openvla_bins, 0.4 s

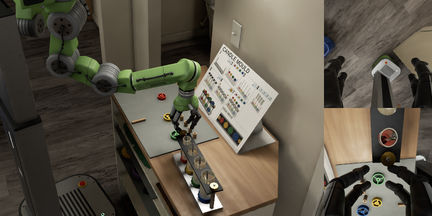R 89 67 1655, -1 79 61, -94 19 -27, 35, tips 18 -24 147, 18 27 147, -18 23 146, -18 -23 146. L -459 -497 2192, -1 79 61, 95 20 -25, 126, tips 18 74 147, 18 -74 147, -18 -74 147, -18 74 147. Base. Camera 1200, 0 -79 -61

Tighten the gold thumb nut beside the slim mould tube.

99 135 119 128 128 128 61 128 128 128 128 130 129 128 128 128 128 128 128 128 128 127 128 128 128 255 128 128 128 128 128 128 128 128 128 128 128 128 128 128 128
